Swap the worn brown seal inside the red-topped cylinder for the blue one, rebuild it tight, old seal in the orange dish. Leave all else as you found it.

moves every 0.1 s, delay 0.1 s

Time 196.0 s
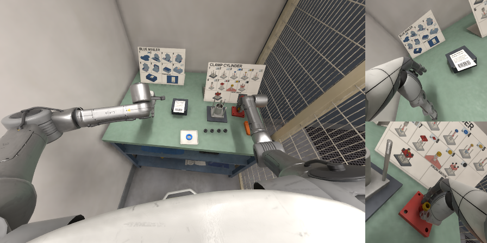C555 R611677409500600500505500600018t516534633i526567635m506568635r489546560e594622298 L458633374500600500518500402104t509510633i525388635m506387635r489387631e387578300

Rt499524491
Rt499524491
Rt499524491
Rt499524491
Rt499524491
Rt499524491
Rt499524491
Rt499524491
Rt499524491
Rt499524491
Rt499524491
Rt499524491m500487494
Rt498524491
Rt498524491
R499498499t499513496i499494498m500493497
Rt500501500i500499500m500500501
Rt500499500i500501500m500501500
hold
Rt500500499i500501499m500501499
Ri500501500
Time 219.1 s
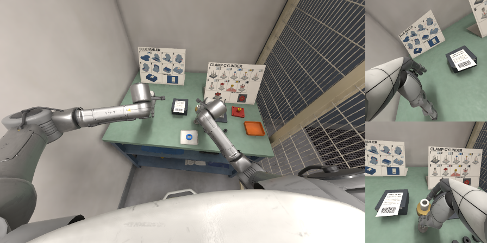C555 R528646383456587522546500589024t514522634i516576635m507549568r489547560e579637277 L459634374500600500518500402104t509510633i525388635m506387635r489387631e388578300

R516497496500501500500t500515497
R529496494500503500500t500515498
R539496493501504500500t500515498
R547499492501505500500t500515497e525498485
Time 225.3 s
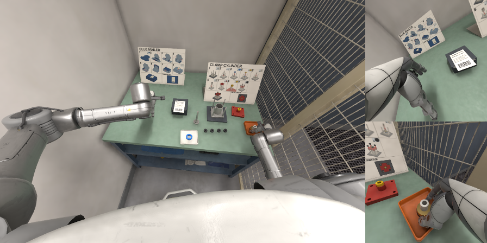C555 R629680368474587542585500552028t513520634i516579636m507549568r489547560e604633246 L458633374500600500518500402104t509510633i525388635m506387635r489387631e387578300

Rt500497500m500498508
Rm500499508r500499506
Rm500500506r500499506
Rr500499505
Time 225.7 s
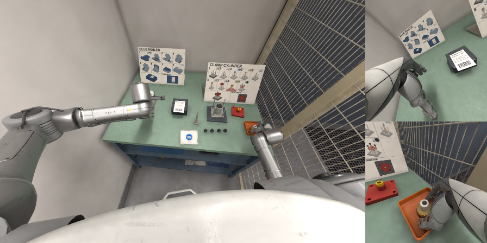C555 R629680368474587542585500552034t513516634i516586636m507547577r489545567e604633246 L458633374500600500518500402104t509510633i525388635m506387635r489387631e387578300

R500494497m500500502r500499503
R502487494
R505479490t500501500r500500501
R506473486
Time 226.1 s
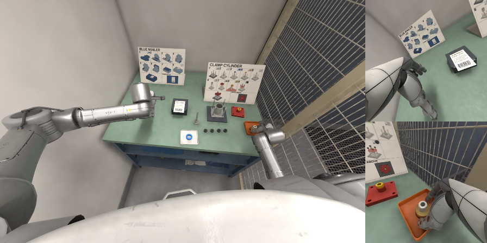C555 R630677367474587542585500552034t513516634i516586636m507547580r489544571e605633245 L458633374500600500518500402104t509510633i525388635m506387635r489387631e387578300

R503472485500499500500e516490486
R495475486500498500500
R483479487500496500500i500499500
R469482488500493501500
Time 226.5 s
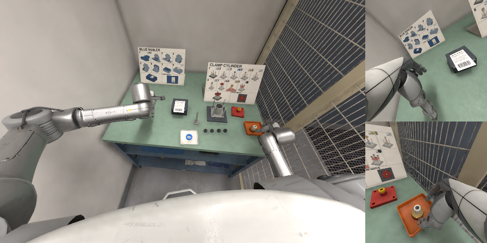C555 R629667361473587542584500554034t513516634i516586636m507547580r489544571e610629239 L458633374500600500518500402104t509510633i525388635m506387635r489387631e387578300

R457485490500491501500
R449489490500488500500
R444493492500485500500e500499493
R443496493500484501500e503498497
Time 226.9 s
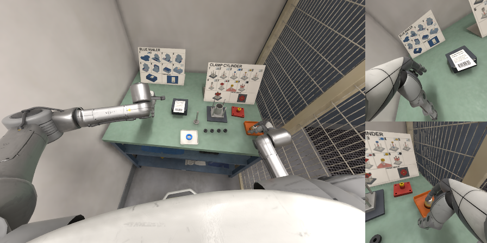C555 R611661357468587538576500565033t513516634i516585636m507547580r489544571e609629233 L458634374500600500518500402104t509510633i525388635m506387635r489387631e387578300

R443499495499483501500
R443500496499481501500
R443501497500480501500
R443502497500480501500
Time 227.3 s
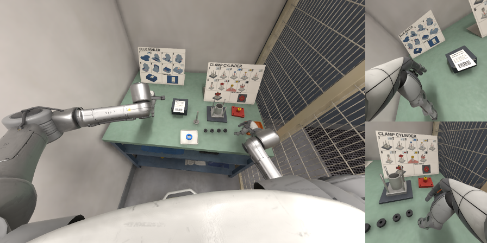C555 R587661354459587528557501582033t513516634i516585636m507547580r489544571e610629232 L458633374500600500518500402104t509510633i525388635m506387635r489387631e387578300

R442503497499481501500e505499516
R442503498499481501500
R442504499500481501500
R442505499500482501500
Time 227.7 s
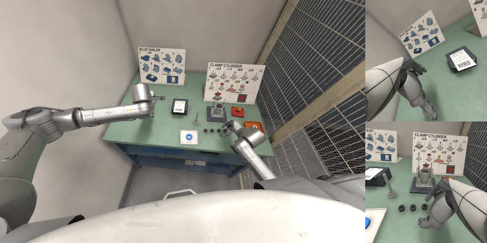C555 R562663352453587515533502594033t513516634i516585636m507547580r489544571e611629237 L458634374500600500518500402104t509510633i525388635m506387635r489387631e387578300

R442505499500484501500
R442505499500485501500
R444506499500488501500
R449506499500491501500
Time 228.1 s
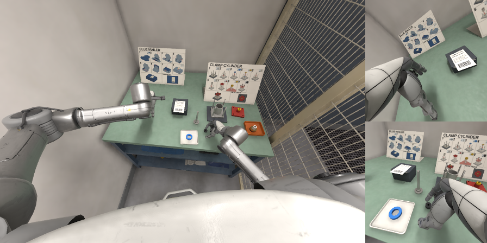C555 R538665351450587504511502599033t513516634i516585636m507547580r489544571e606632246 L459634374500600500518500402104t509510633i525388635m506387635r489387631e387578300

R458504499500493500500e482507519
R471503499500496500500
R483501499500498501500
R493500499
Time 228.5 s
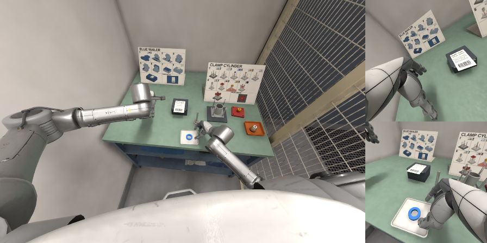C555 R522667351450587499502502600033t513516634i516585636m507547580r489544571e597636253 L459634374500600500518500402104t509510633i525388635m506387635r489387631e388578300

hold
R500499499500500500500
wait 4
R501500499
hold
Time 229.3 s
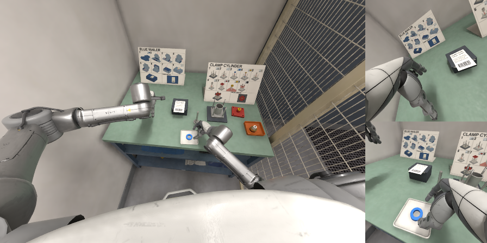C555 R521667351450587499502502600033t513516634i516585636m507547580r489544571e597636253 L459634374500600500518500402104t509510633i525388635m506387635r489387631e388578300

R501500499
hold
hold
R496507500
R492515501
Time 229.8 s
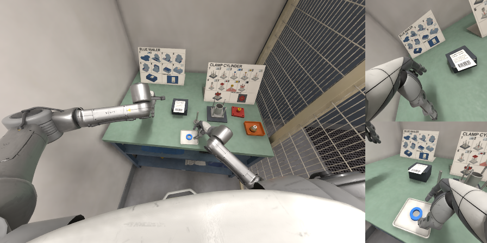C555 R522668351450587499502502600033t513516634i516585636m507547580r489544571e597636253 L459634374500600500518500402104t509510633i525388635m506387635r489387631e388578300

R488521501
R486523501
R487521500
R491516499
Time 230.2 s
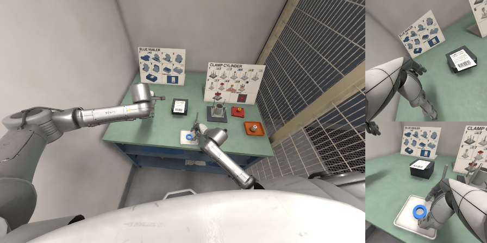C555 R517676351450586499502503600033t513516634i516585636m507547580r489544571e592638253 L459634374500600500518500402104t509510633i525388635m506387635r489387631e388578300

R495508499
hold
R500500499
Ri500498500
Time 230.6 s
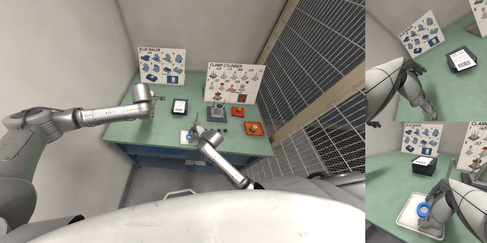C555 R515680352450587499502502600033t513516634i516585636m507547580r489544571e589639252 L459634374500600500518500402104t509510633i525388635m506387635r489387631e388578300

Rt501504500i500494500
Rt501507500i500491500
Rt502510500i500494500
Rt501505500
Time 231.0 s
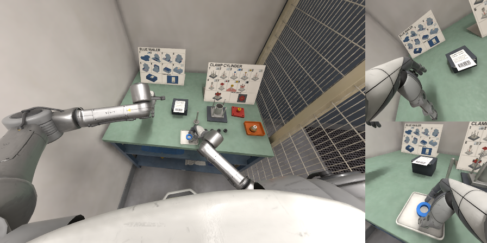C555 R515681351450587499502502600027t514520634i516579636m507547580r489544571e588639252 L459634374500600500518500402104t509510633i525388635m506387635r489387631e388578300

Rt500501500i501494499r500500499
Rt500505499i501489498m500500497r500500497
Rt500506499
Rt501510498i501490498m500500496r500500497
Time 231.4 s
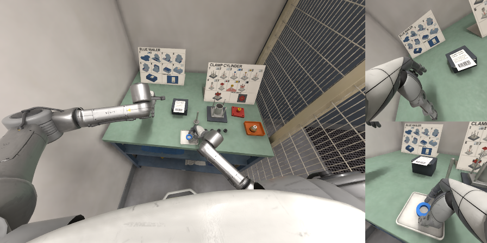C555 R515681351450587499502502600025t514520634i517577636m507547579r489544570e588639252 L459634374500600500518500402104t509510633i525388635m506387635r489387631e388578300

Rt501511498m500500497r500500497
Rt501510498m500500497r500500497
Rt500509498m500500497r500500497
hold
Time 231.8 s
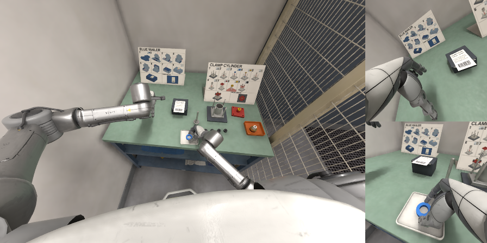C555 R515681351450587499502502600025t514521634i517577636m507547574r489544566e588639252 L459634374500600500518500402104t509510633i525388635m506387635r489387631e388578300

R500498499t500510499m500500497r500501497
R500492499
R501485499t501510499m500500497r500501497
R501475500500502500500
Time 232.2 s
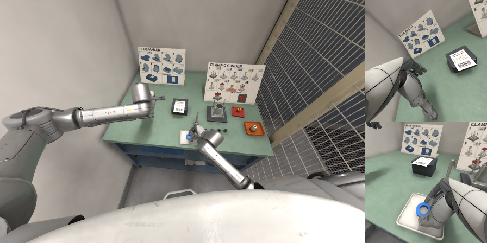C555 R515679351450587499502502600025t514521634i517576636m507547570r489545562e589639252 L459634374500600500518500402104t509510633i525388635m506387635r489387631e388578300

R502467501500505500500t501510498m500501498r500501499
R505458505500509500500e492502507
R509453510500513500500e488503512
R513454517500516500500e484503517
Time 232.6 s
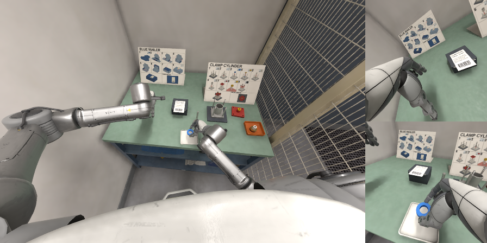C555 R516664353450586504512502599025t514521634i517576636m507548568r489546561e587639253 L459633374500600500518500402104t509510633i525388635m506387635r489387631e388578300

R518458523500517500500
R523466529500517499500
R527474534500517499500
R528483535500515500500
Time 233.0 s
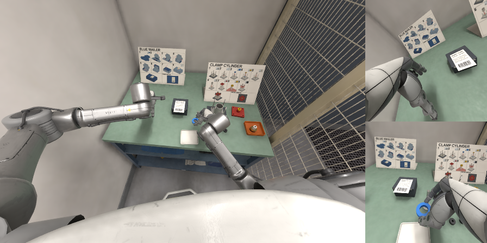C555 R525648365453587516536502593025t514521634i517576636m507548568r489546561e581640260 L459633374500600500518500402104t509510633i525388635m506387635r489387631e388578300

R527489534500511500500
R521495526500507499500
R514498517500504499500
R507499507
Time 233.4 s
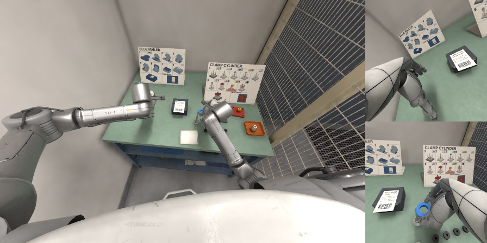C555 R534644378455587522548503587025t514521634i517576636m507548568r489546561e578639270 L459633374500600500518500402104t509510633i525388635m506387635r489387631e388578300

R503499501
R501499499
hold
hold
R493500504
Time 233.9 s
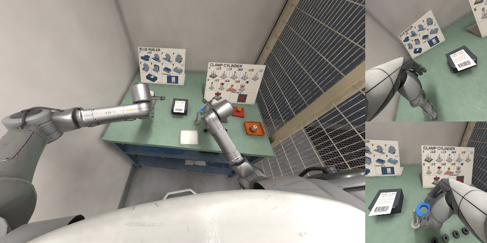C555 R536644379456587522549503587025t514521634i517576636m507548568r489546561e579638272 L459633374500600500518500402104t509510633i525388635m506387635r489387631e388578300

R486501509e492498512
R483505510e491498512
R486510508
R492515505
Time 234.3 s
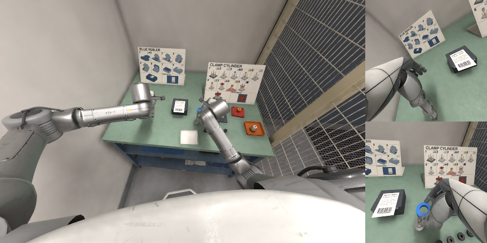C555 R531646382456587522549503587025t514521634i517576636m507548568r489546561e576638275 L459633374500600500518500402104t509510633i525388635m506387635r489387631e388578300

R497521501
R500529499
R501534499e506501492
R501536499e508500494
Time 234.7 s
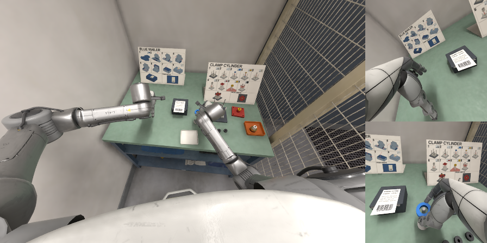C555 R529655384456587522549503587025t514521634i517576636m507548568r489546561e574639273 L459633374500600500518500402104t509510633i525388635m506387635r489387631e388578300

R501536499e509500496
R500532499e506500497
R501527499e501501498
R501519499e498501498
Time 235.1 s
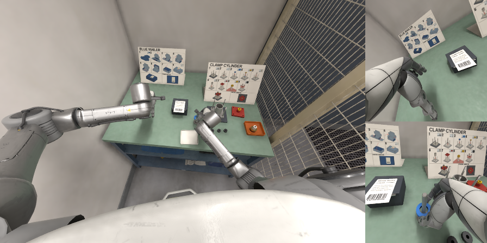C555 R529670384456587522549503587025t514521634i517576636m507548568r489546561e578639271 L459633374500600500518500402104t509510633i525388635m506387635r489387631e388578300

R500513498e498501499
R500509499e498500500
R500507499e498500501
R501504499
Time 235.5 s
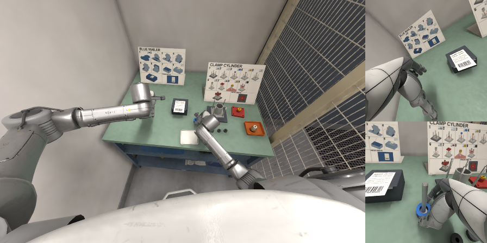C555 R529677384456587522549503587025t514521634i517576636m507548568r489546561e577639270 L459633374500600500518500402104t509510633i525388635m506387635r489387631e388578300

R500501499
hold
hold
hold
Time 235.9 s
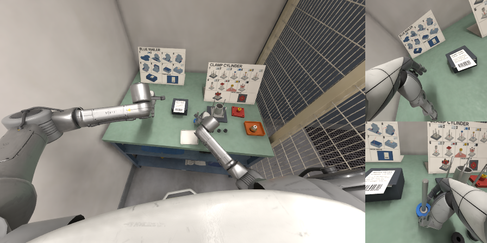C555 R529678384456587522549503587025t514521634i517576636m507548568r489546561e577639269 L459633374500600500518500402104t509510633i525388635m506387635r489387631e388578300

Rt501505499i500495499
Rt500499500i500499500
Ri500501500
hold
Rt500499500i500501500
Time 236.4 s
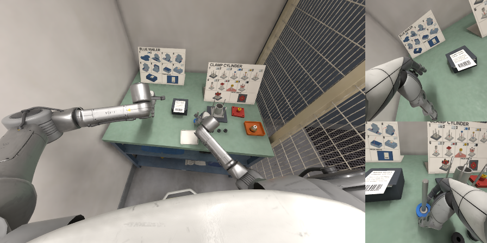C555 R529678384456587522549503587028t513519634i517577636m507548568r489546561e577639270 L459633374500600500518500402104t509510633i525388635m506387635r489387631e388578300

Ri500501500
Rt499496500i500505500m500500501
Rt499494500i500509500m500499506r500498505
Rt499496500m500498508r500499506
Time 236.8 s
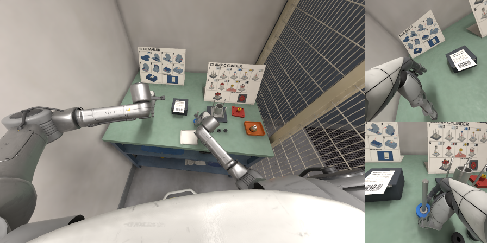C555 R529678384456587522549503587030t513517634i517580636m507548568r489546561e577639270 L459633374500600500518500402104t509510633i525388635m506387635r489387631e388578300

Rt500499500m500499508r500499506
Rm500500505r500499505
Rm500501503r500499504
R502495498m500501502
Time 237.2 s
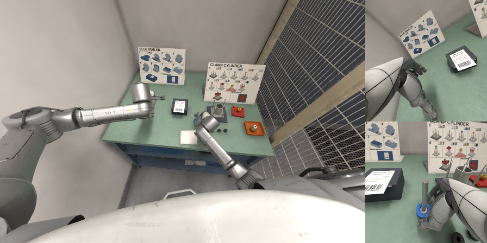C555 R529678384456587522549503587037t513514634i517587636m507546578r489544568e577639270 L459633374500600500518500402104t509510633i525388635m506387635r489387631e388578300

R506489496
R510482494r500500501
R513474493
R513473492t500502500i499498500
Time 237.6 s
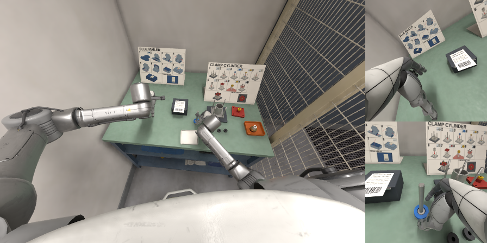C555 R531674383456587523549503587037t513514634i517587636m507547580r489543571e579639268 L459633374500600500518500402104t509510633i525388635m506387635r489387631e388578300

R512479493i500497500
R516486494500501500500t500506499i500493499m500500498r500500497
R524489493500502500500t500501500i500499500m500500501r500501500e517496495
R534492491500503500500i500502500m500500501r500500501e523495491
